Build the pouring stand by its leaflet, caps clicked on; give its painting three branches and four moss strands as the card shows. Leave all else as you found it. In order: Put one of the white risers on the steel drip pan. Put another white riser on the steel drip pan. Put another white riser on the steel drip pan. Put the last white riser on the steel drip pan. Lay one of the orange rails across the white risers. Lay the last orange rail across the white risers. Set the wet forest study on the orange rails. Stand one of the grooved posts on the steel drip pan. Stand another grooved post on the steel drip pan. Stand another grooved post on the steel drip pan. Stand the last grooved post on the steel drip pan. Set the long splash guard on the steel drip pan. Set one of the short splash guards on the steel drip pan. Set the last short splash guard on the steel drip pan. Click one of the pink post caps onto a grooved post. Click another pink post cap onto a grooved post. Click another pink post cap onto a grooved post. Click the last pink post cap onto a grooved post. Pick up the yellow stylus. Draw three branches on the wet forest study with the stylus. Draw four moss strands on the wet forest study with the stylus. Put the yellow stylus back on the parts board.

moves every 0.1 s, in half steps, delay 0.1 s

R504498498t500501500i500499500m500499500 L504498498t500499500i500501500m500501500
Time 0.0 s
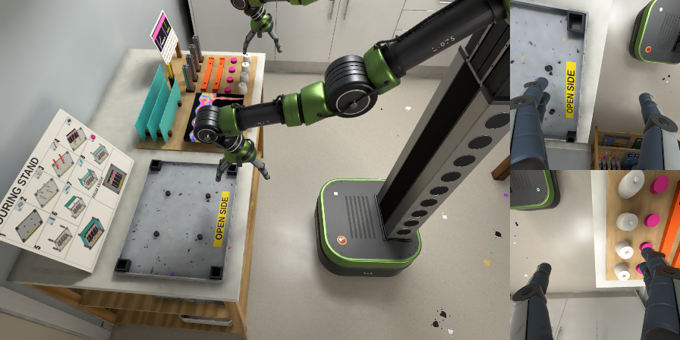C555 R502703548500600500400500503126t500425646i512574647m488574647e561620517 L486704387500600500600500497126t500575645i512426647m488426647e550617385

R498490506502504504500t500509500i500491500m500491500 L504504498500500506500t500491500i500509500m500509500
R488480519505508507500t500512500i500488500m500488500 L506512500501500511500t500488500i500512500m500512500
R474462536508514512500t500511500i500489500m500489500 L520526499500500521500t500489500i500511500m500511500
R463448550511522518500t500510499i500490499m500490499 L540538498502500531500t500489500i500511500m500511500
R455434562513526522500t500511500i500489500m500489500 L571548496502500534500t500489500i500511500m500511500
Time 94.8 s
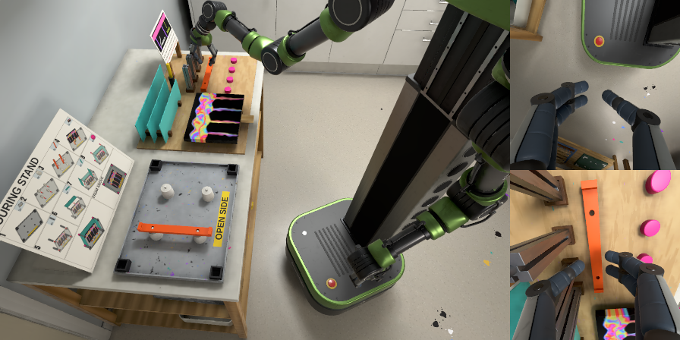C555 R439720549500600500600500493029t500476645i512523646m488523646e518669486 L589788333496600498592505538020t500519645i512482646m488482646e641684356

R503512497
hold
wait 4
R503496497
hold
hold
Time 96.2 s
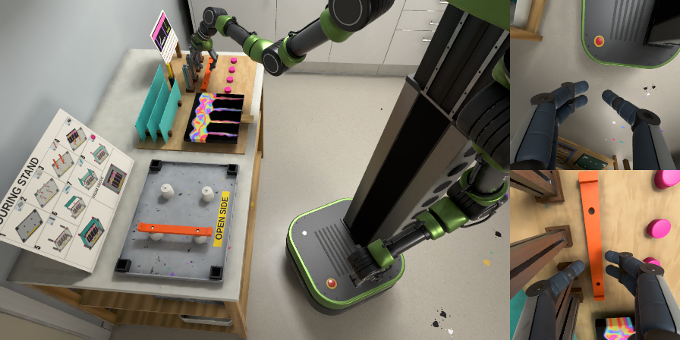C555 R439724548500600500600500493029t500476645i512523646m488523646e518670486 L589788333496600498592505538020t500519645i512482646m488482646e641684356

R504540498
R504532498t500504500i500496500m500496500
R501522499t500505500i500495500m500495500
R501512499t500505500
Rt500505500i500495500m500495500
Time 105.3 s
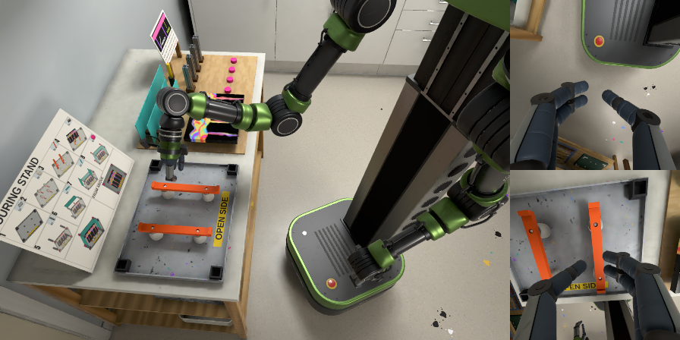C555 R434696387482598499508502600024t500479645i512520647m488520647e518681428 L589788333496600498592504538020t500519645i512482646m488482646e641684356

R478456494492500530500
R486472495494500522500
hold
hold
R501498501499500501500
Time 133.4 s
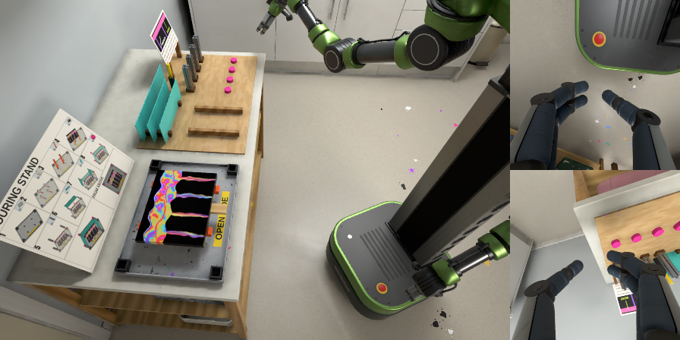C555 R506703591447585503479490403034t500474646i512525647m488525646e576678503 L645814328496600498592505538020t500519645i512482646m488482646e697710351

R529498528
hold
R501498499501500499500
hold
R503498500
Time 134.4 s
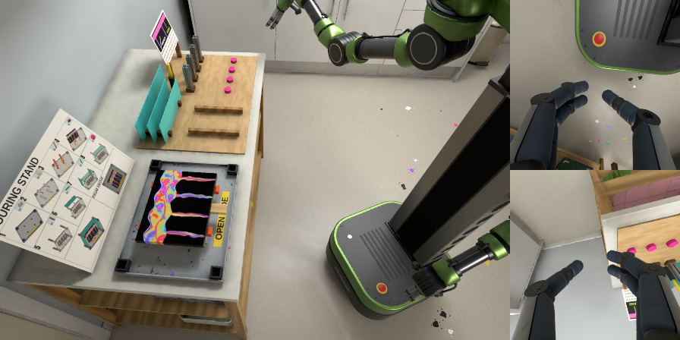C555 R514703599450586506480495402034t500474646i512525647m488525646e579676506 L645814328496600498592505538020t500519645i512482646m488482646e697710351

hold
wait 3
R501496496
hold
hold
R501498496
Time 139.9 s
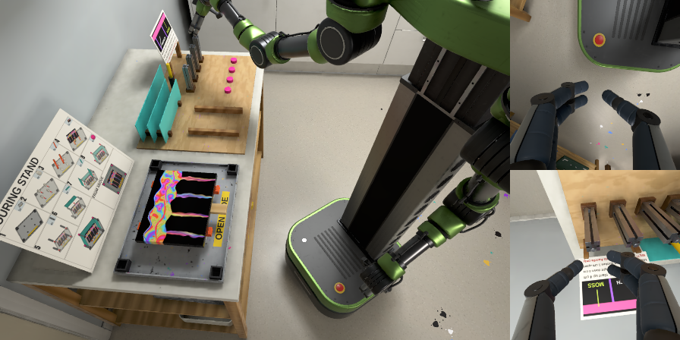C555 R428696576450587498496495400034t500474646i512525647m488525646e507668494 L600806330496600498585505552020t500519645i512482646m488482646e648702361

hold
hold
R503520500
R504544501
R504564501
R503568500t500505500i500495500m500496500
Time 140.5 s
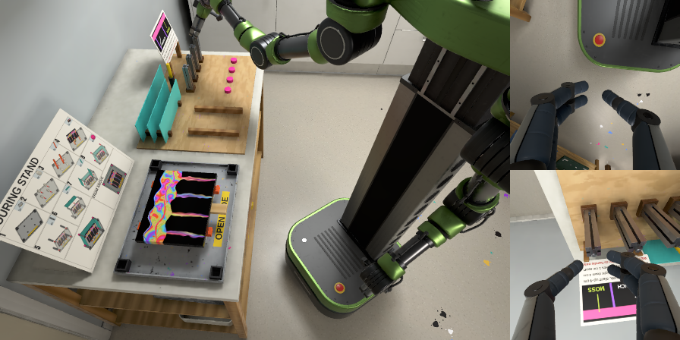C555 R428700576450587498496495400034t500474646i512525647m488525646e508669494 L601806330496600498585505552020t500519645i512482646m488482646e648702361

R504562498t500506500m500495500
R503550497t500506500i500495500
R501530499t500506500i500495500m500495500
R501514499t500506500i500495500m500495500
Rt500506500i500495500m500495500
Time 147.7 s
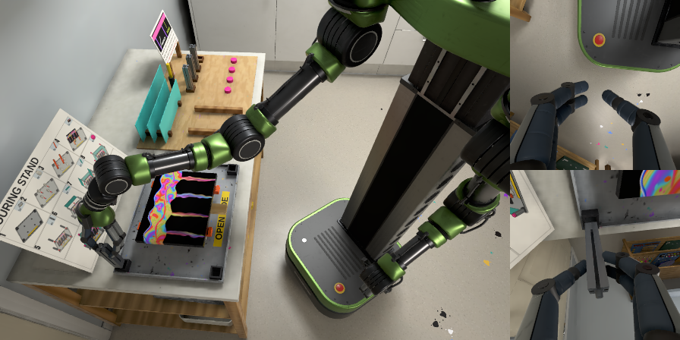C555 R397704327502587450600495495017t500484645i512518646m488518646e488669395 L601806330496600498585504552020t500519645i512482646m488482646e648702361

R503496503
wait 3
R501500501500502500500
R504502501500504500500
R504506501
R504510501
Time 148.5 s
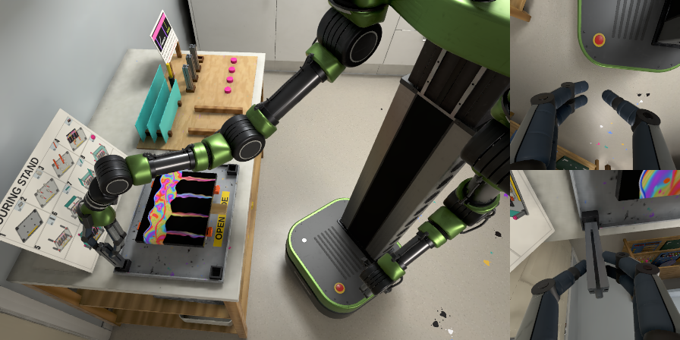C555 R398705327502587450600495494017t500484645i512518646m488518646e489670395 L601806330496600498585504552020t500519645i512482646m488482646e648702361

R503512500501502501500
R501516501
R501520501
R501524501500500500500
R503530500
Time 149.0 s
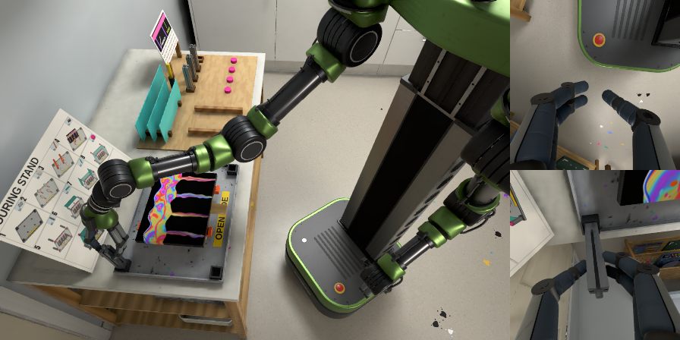C555 R398709327501587451600495493017t500484645i512518646m488518646e489671395 L601806330496600498585504552020t500519645i512482646m488482646e648702361

R503530500
R501522501
R503510503
R503502503
hold
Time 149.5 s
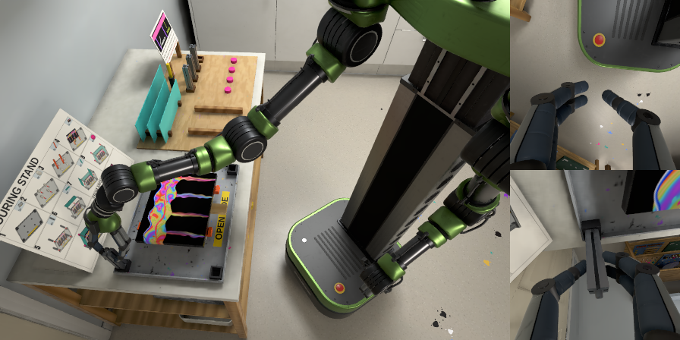C555 R398713327501587450600495493017t500484645i512518646m488518645e490672396 L601806330496600498585505552020t500519645i512482646m488482646e648702361

hold
Rt500523490i500479491m500479492
Rt500508497i500492498m500493498
Rt500499500i500501500m500501500
Rt500498500i500502500m500502500
Rt500497500i500503500m500503500
Rt500497500i500504500m500504500
Rt500492500i500506500m500506500
Rt500494500i500504500m500504500
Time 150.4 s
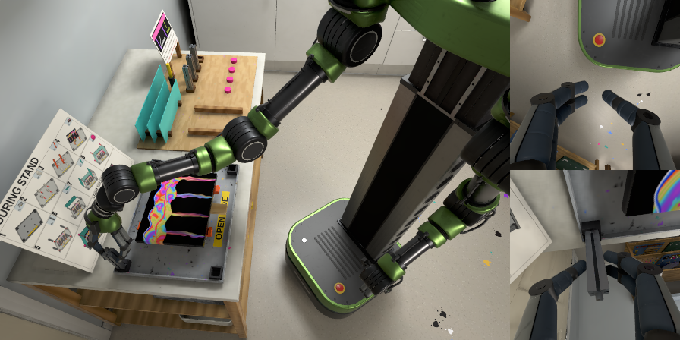C555 R398714327501587451600495493024t500480645i512521646m488522646e490672396 L600806330496600498585504552020t500519645i512482646m488482646e648702361

hold
hold
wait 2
R501492501
R501474501
R501452501
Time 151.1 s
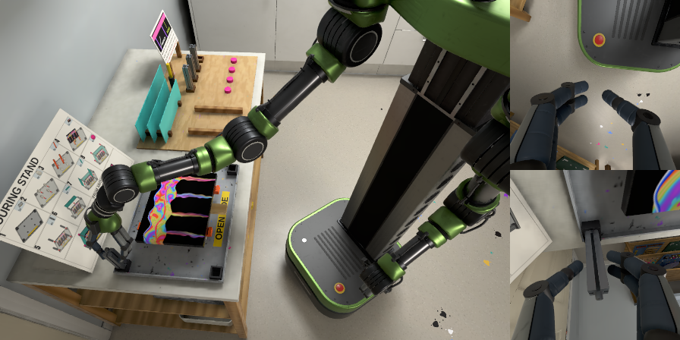C555 R398713327501587451600495493034t500474645i512525647m488525646e490672396 L601806330496600498585504552020t500519645i512482646m488482646e648702361

R503428503
R503416511500502500500
R507420544500508500500
R512434583500516500500
R517454614500520500500
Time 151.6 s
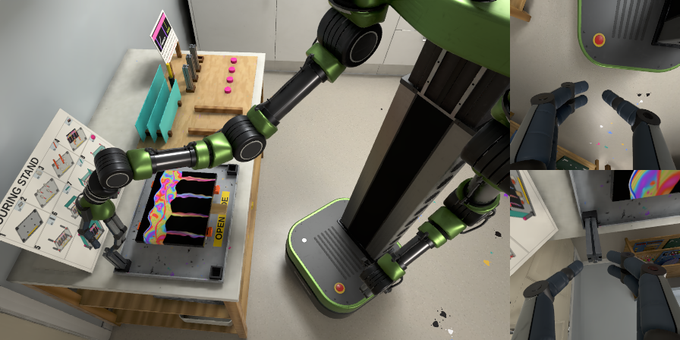C555 R398698331499587451599495490034t500474645i512525647m488526646e489671396 L601806330496600498585504552020t500519645i512482646m488482646e648702361

R520470628499524499500
R521480633499526499500
R521488636501526499500
R519492635501526499500
R519494635501524499500
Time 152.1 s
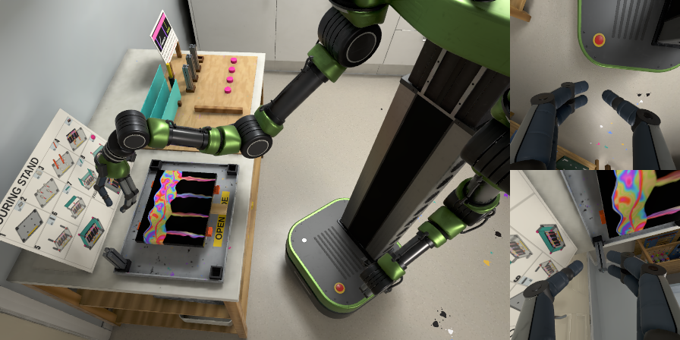C555 R402692362489587451595495470034t500474645i512525647m488526646e496685410 L601806330496600498585505552020t500519645i512482646m488482646e648702361

R521494636500526500500
R521494636500526500500
R521496636500526500500
R519496635501526499500
R521496633501526499500
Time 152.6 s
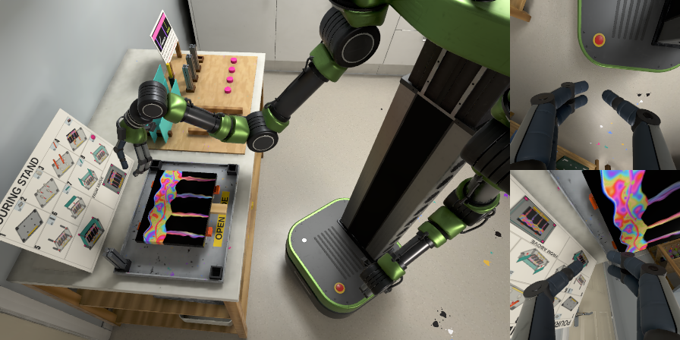C555 R406691392480587454588495452034t500474645i512525647m488526646e501692422 L601806330496600498585505552020t500519645i512482646m488482646e648702361

R521494633501526499500
R521494633500524500500
R521494633500524500500
R521494633500526500500
R521494633500526500500
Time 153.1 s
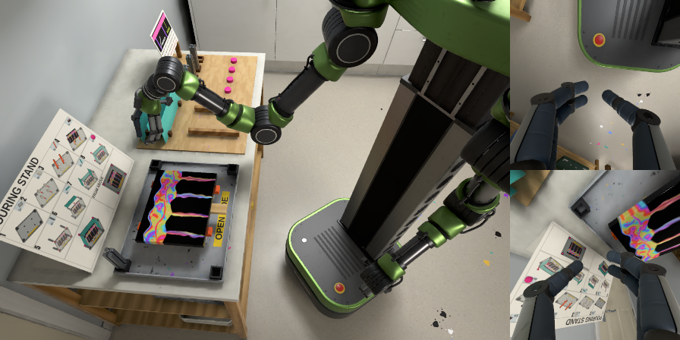C555 R409691418472586458578495438034t500474645i512525647m488526646e505695431 L601806330496600498585505552020t500519645i512482646m488482646e648702361

R521494633500526500500
R521494633501526499500
R521494633503526500500
R519494632503526500500
R519494632501526501500
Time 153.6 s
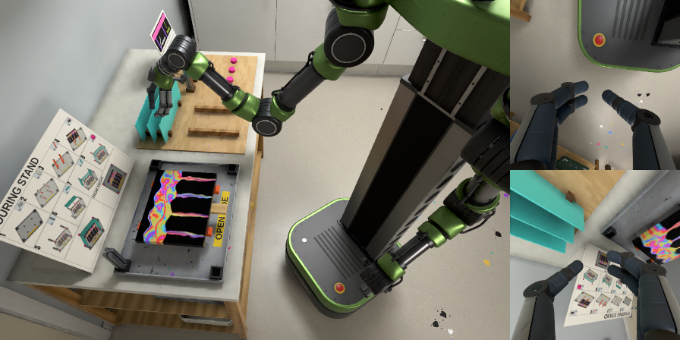C555 R413690451464587465562495422034t500474645i512525647m488526646e508697443 L600806330496600498585505552020t500519645i512482646m488482646e648702361

R521492633500526500500
R521494633500526500500
R521494633500526500500
R522494632501526501500
R522492632501526501500
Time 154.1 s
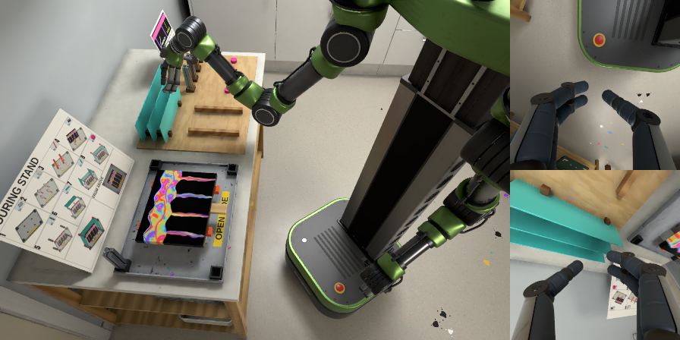C555 R416689478458586472548494412034t500474645i512525647m488526646e508695452 L600806330496600498585505552020t500519645i512482646m488482646e648702361

R522492632503526500500
R519492632501526499500
R519494632500526500500
R519494632500526500500
R522494632501526501500
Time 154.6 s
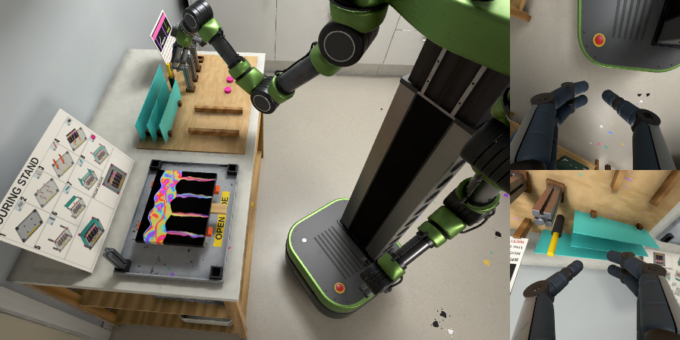C555 R420688510454587481528494404034t500474645i512525647m488526646e508691466 L600806330496600498585505552020t500519645i512482646m488482646e648702361

R520494631501528501500
R520496631501528501500
R520500631503526500500
R520504631503526500500
R519508629501526501500
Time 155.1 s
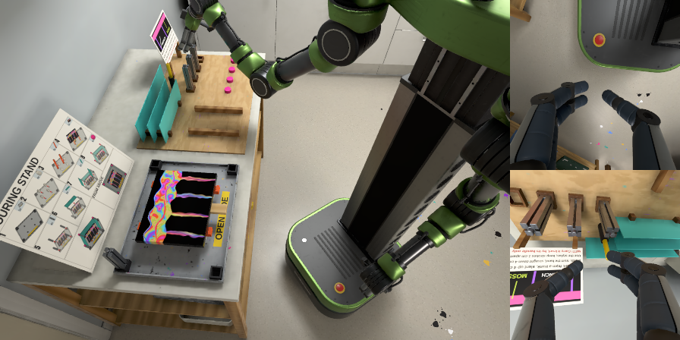C555 R424688540451587491509495401034t500474645i512525647m488526646e507684478 L601806330496600498585505552020t500519645i512482646m488482646e648702361

R518520618501524501500
R517530598501520501500
R512538562
R506536529501508501500
R502528507
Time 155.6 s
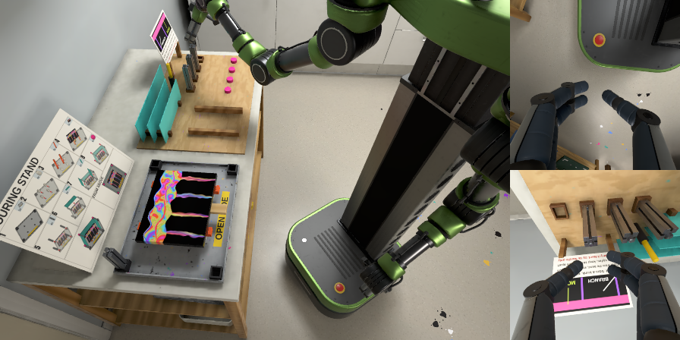C555 R426693559450586497496495400034t500474645i512525647m488526646e508679485 L601806330496600498585505552020t500519645i512482646m488482646e648702361

R501516499501502499500
hold
hold
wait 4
R501498496
hold
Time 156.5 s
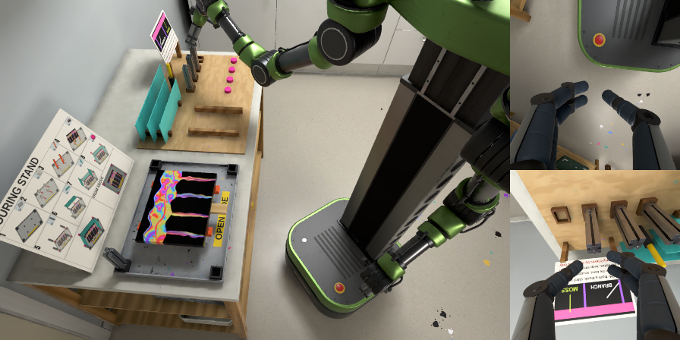C555 R426697559450587498495495400034t500474645i512525647m488526646e508680484 L601806330496600498585505552020t500519645i512482646m488482646e648702361

hold
hold
R503518500
R503540500
R503562500
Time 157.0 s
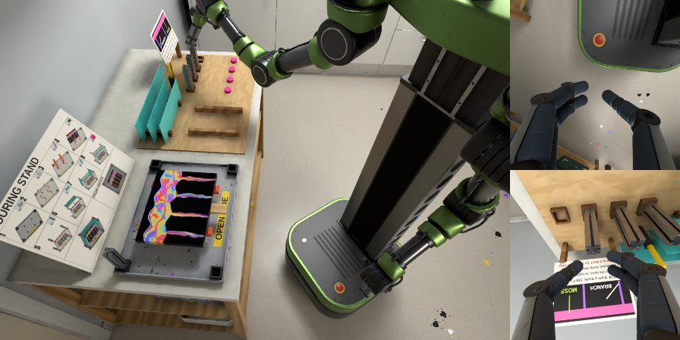C555 R426700559450587498495495400034t500474645i512525647m488526646e509681483 L601806330496600498585505552020t500519645i512482646m488482646e648702361

R501566499t500504500i500496500m500497500
R503562497i500495500
R503548497t500505500m500496500
R503530497t500504500i500495500m500496501
R503512500t500504500i500495500
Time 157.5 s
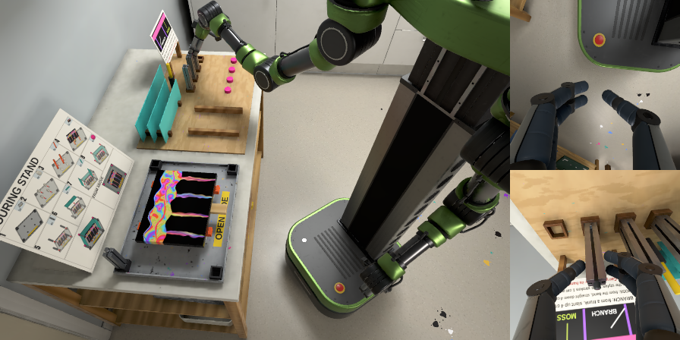C555 R426712559450587498495495400026t500478645i512521646m488522646e511683481 L601806330496600498585505552020t500519645i512482646m488482646e648702361

Rt500504500i500495500m500496500
Rt500499500i500499500m500495500
Rt500499500m500495500
R501496499t500502500i500498500m500499500
R501478499t500516494i500489496m500492496
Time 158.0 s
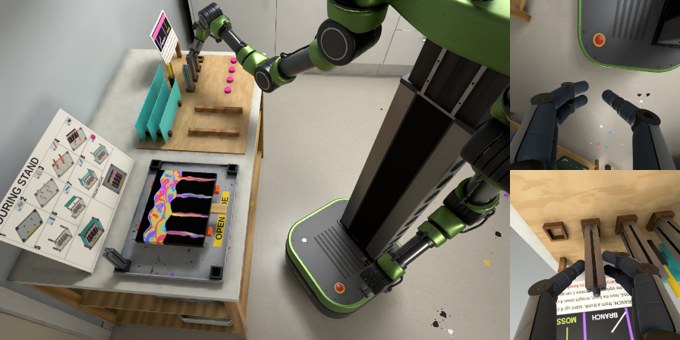C555 R427712559450587498495495400022t500479646i512518647m488518647e511684481 L601806330496600498585505552020t500519645i512482646m488482646e648702361

R501454499t500528487i500479491m500483492
R500422497t500534481i500473487m500475488
R502400494500498500500t500531482
R503382487500496500500t500530483i500473487
R504370480m500474488
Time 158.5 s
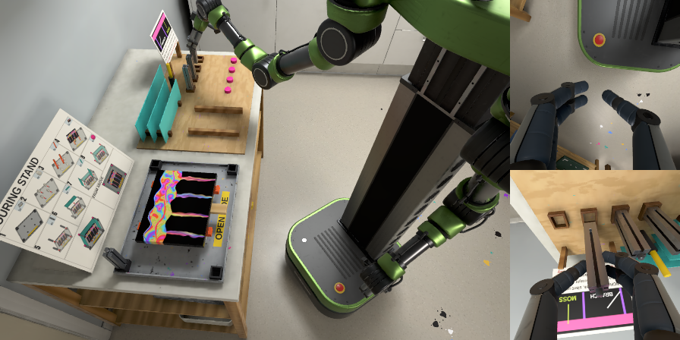C555 R426699558450587498496495400017t500484644i512517646m488518646e510682483 L600806330496600498585505552020t500519645i512482646m488482646e648702361

R508368464500492500500t500529484
R511372448499490501500
R515396423499484501500
R518424398500480500500
R521462377499476499500
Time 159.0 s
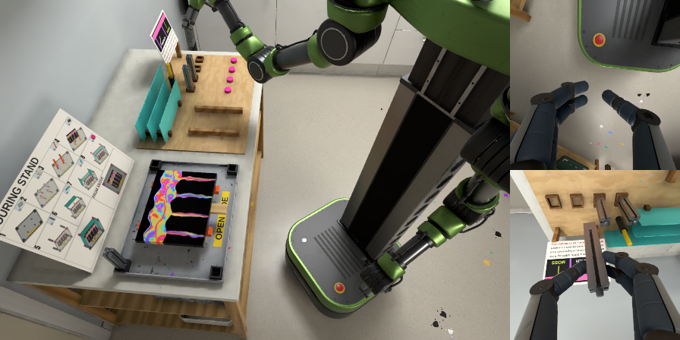C555 R428673548450586495503495400017t500484644i512517646m488518646e505676485 L601806330496600497585505552020t500519645i512482646m488482646e648702361

R525488367499474499500
R524504361499472499500
R526508362499472499500
R524510361499472499500
R526510362497474500500
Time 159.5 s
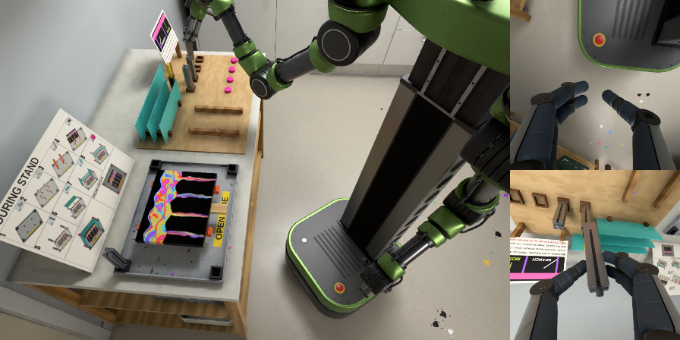C555 R434671516452587485524496403017t500484644i512517646m488518646e508688472 L600806330496600498585505552020t500519645i512482646m488482646e648702361

R524510361497474500500
R523510363497472500500
R523510363499472499500
R526510362500472500500
R524510361500472500500
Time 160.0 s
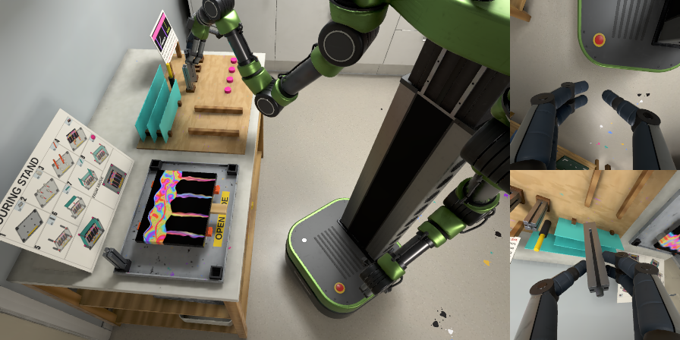C555 R439674486456587475542495409017t500484644i512517646m488518646e512696459 L600806330496600498585505552020t500519645i512482646m488482646e648702361

R524510361499472499500
R524508361499474499500
R526508362499474499500
R526508362497474500500
R525508364497472500500
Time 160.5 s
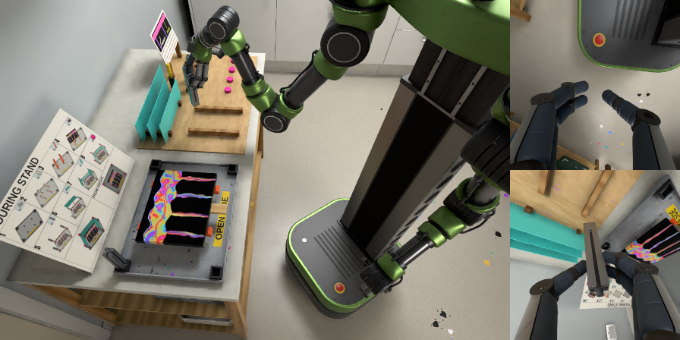C555 R444676456462587467559495419017t500484644i512517646m488518646e517701446 L600806330496600498585504552020t500519645i512482646m488482646e648702361

R525508364499472501500
R525510364500472500500
R526508362499474499500
R526508362499474499500t500528485i500472486
R525508364499474499500
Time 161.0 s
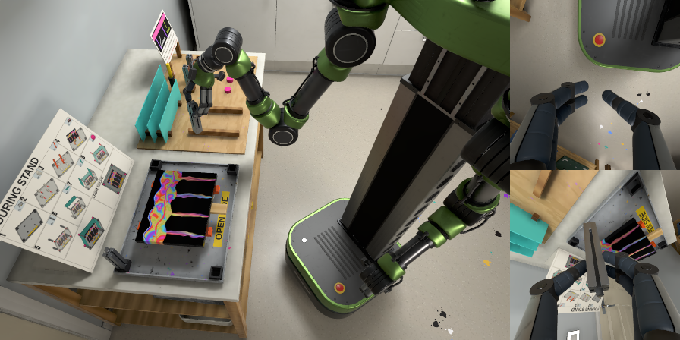C555 R449678428469587461573495431017t500484644i512517646m488518646e520704437 L601806330496600498585504552020t500519645i512482646m488482646e648702361

R525508364500474500500
R525508364499474501500
R525508364499474501500
R523508365497472500500
R523508365499472499500
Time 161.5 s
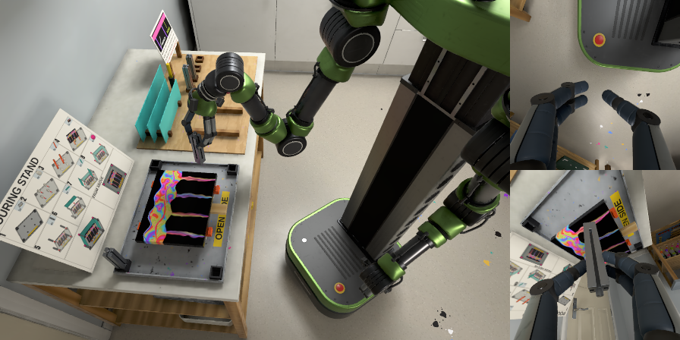C555 R454681395478587455586495449017t500483644i512517646m488518646e525705424 L601806330496600498585504552020t500519645i512482646m488482646e648702361

R523506365499474499500
R525508364500474500500
R525506364497474500500
R523508365497474500500
R523506365497474500500
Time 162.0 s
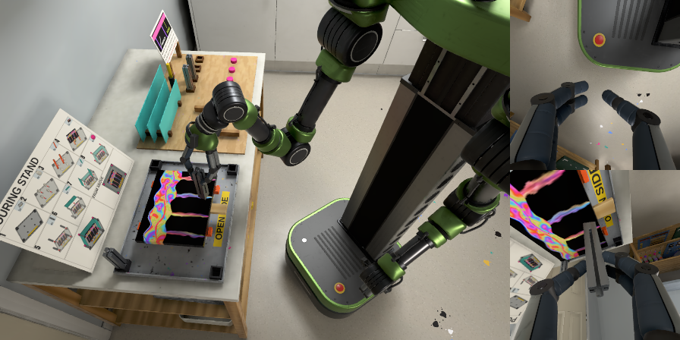C555 R459682368487587452594495465017t500483644i512517646m488518646e525704415 L601806330496600498585504552020t500519645i512482646m488482646e648702361

R523508365499474501500
R523508365499474501500
R523512365499474501500
R522524370499474499500
R521540380499476499500
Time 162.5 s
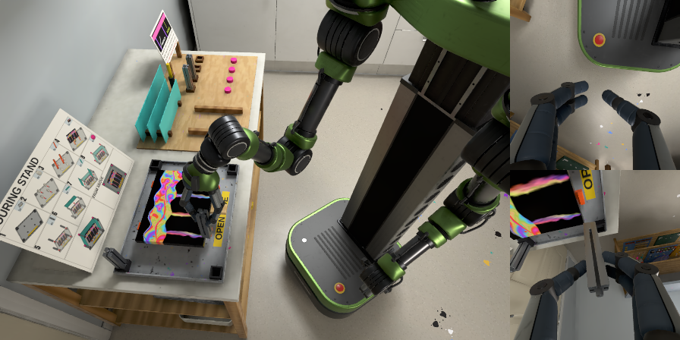C555 R464685338497587450599495484017t500483644i512517646m488518646e525700404 L601806330496600498585504552020t500519645i512482646m488482646e648702361

R516560407499482499500
R510572437497488500500
R507568468
R504554490499496501500
R500538500
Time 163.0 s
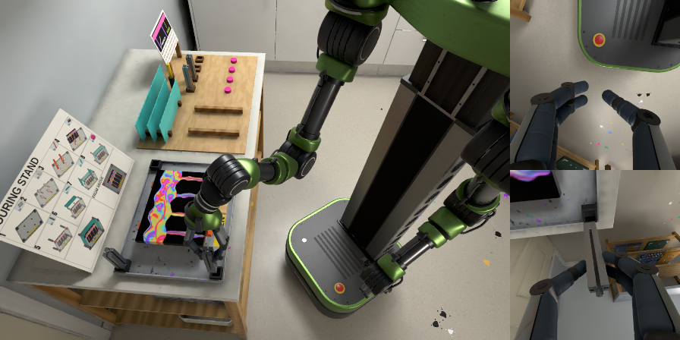C555 R467699321503587450600494496017t500483644i512517646m488518646e529701401 L601806330496600498585505552020t500519645i512482646m488482646e648702361

R500526503
R500516503
hold
R500502503
hold
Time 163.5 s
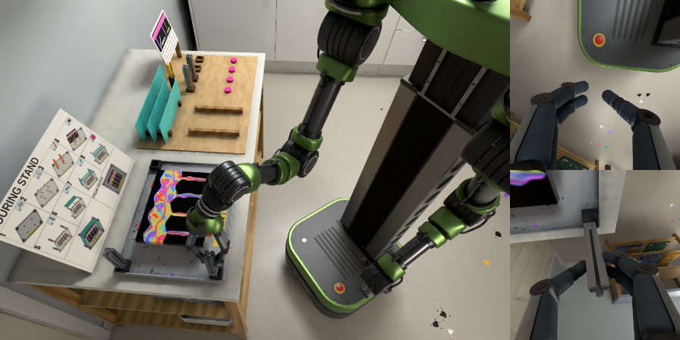C555 R467703321503587450600494496017t500483644i512517646m488518646e530702403 L601806330496600498585504552020t500519645i512482646m488482646e648702361

hold
Rt500528486i500471485m500473487
hold
R502500504
hold
hold
